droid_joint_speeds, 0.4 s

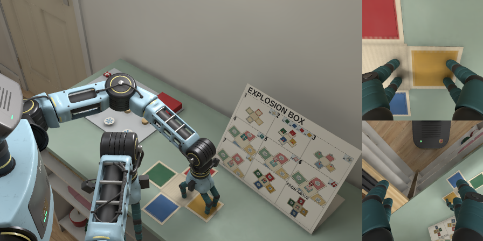R joints 128 40 -91 117 126 -98 -11, 333 -103 294, 0 0 -100, 0 100 0, 112, tips 19 -66 131, 19 66 131, -19 66 131, -19 -66 131. L joints 93 22 -110 73 -82 72 0, 549 110 16, 1 0 -100, 65 -76 1, 78, tips 19 48 131, 19 -47 131, -19 -47 131, -19 47 131. Torso joints 632. Base. Camera 366 -683 1121, 11 72 -68, 99 -15 0

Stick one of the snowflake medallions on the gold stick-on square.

[0.01, 0.00, 0.01, 0.00, 0.01, -0.01, 0.01, 0.00, 0.000, 0.000, 0.000, 0.000, 0.000, 0.000, 0.000, 0.000, 0.000, 0.000, 0.000, 0.000, 0.33, 0.30, -0.02, 0.41, 0.13, 0.15, 0.05, 0.50, 0.000, -0.032, 0.000, 0.000, 0.031, 0.000, 0.000, 0.031, 0.000, 0.000, -0.028, 0.000, -0.004, 0.000, 0.000, 0.000]
